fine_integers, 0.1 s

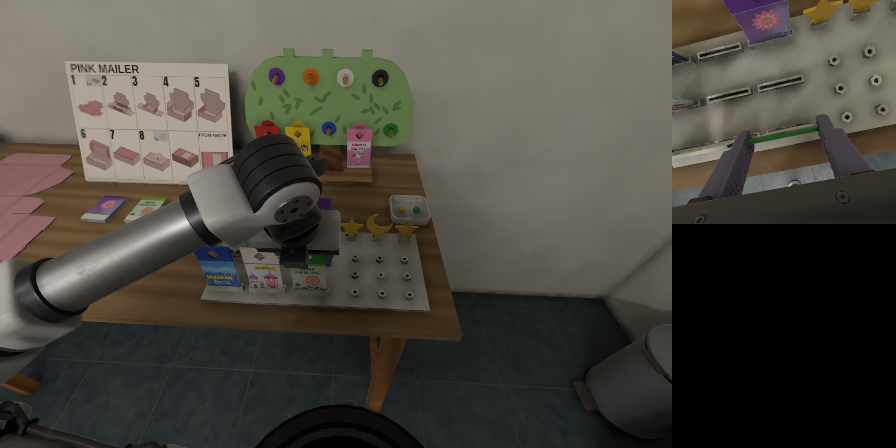R 559 59 877, 38 -1 -92, -3 -100 0, 60. Base. Camera 252 2 1242, 72 2 -69, 3 -100 0
55872,5926,87739,30719,-395,6130,6044,0,0,0

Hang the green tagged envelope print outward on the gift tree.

56779,5351,90735,30696,-397,6264,5651,1,0,0
